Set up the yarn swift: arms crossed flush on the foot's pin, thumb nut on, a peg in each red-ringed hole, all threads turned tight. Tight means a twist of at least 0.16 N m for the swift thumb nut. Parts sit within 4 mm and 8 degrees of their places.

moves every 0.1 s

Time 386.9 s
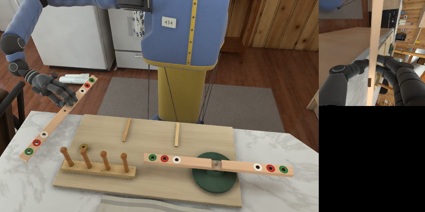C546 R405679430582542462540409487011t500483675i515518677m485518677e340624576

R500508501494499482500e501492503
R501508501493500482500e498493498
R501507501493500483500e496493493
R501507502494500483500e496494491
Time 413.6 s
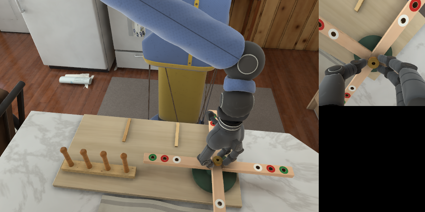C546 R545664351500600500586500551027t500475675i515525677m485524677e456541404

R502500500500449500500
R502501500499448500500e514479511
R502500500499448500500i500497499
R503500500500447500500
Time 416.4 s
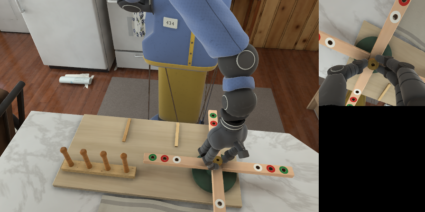C546 R546664352500600500401500483017t500480675i515517676m485522676e482514421

R500499500500556500500
R501500500501556500500
R501499500500556500500e480516487
R501499500500555500500
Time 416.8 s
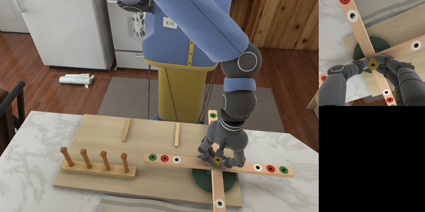C546 R546664351500600500415500553017t500480675i515517676m485522677e472522415

R501500500500554500500
R501500501500554500500e482517489
R501499501499554500500t500524489m500480493
R501500501499553500500
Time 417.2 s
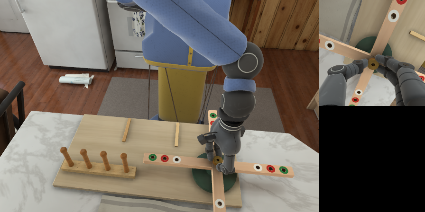C546 R545664351500600500487500599017t500480675i515518676m485522677e464530409

R501500500500552500500e486517491
R501500500500553500500
R501500501499552500500t500522490i500484494m500480493
R502500501499553500500e488517492
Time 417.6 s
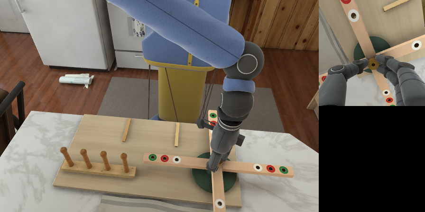C546 R545664352500600500560500580017t500480675i515518676m485522677e457539405

R501500500500553500500
R502500500500552500500e493516493
R502500500499551500500
R502500500499551500500t500521490i500484494m500482493e494513495
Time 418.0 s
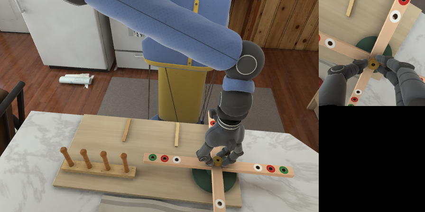C546 R545664352500600500599500517017t500480675i515518676m485522677e453547401

R501500500500550500500m500482494
R501500500500551500500t500521491
R501500499500551501500i500485495e497514495
R501500499500551501500
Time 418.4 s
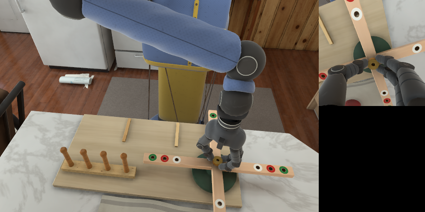C546 R545664353500600500584500446017t500480676i515518676m485522677e450554399

R501500499500550501500
R500500499499550500500t500517493i500489496m500487496e498511496
R500500500499551500500t500507498i500496499m500495499
R500500500500550500500t500499500i500501500m500501500
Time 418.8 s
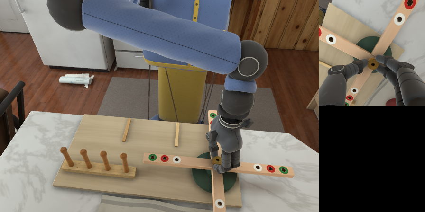C546 R546664353500600500526500403019t500479676i515518677m485522677e448561397

R499501500500536500500t500498500i500502500m500502500e500506498
R499501500500516501500t500498500i500503500m500503500
Rt500498499i500503500m500503500
R501501502500500500500m500501499
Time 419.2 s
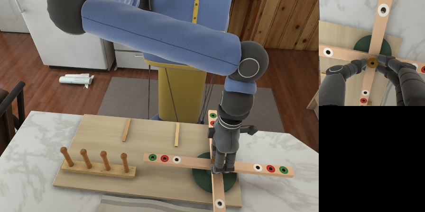C546 R545664352500600500503500400026t500475676i515523677m485525677e448563396

hold
Ri500500499
R501500501500486501500i500499499e506480506
R501500501500468501500m500500501e509469509
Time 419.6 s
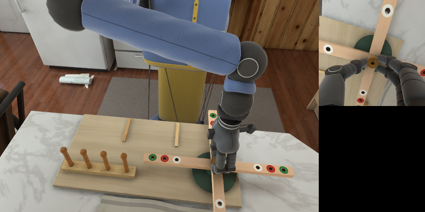C546 R545664352500600500516500401027t500475676i515524677m485524676e449560397

R501499501500456500500
R500500501500452500500e504480507
R500501499500450500500
R501500499500449500500e507480508
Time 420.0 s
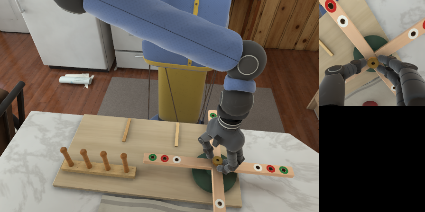C546 R545664352500600500577500436027t500475676i515524677m485525677e451551400

R501500500500450500500i500497499
R500499500500450500500i500498500
R501500500500450500500e509480508
R501501500500452500500e508484507
